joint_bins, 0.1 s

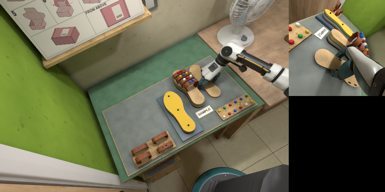R joints 17 48 72 80 -81 -70, 431 -476 27, 0 0 -100, 57 82 1, 53, tips 16 21 124, 23 89 126, 6 89 125, -10 42 56, -21 41 51. Torso joints 451. Base. Camera 354 72 896, 36 -34 -87, -86 -48 -17

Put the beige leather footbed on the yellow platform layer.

127 131 132 130 127 132 101 128 127 129 128 129 128 128 129 128 128 128 128 128 128 128 128 128 128 128
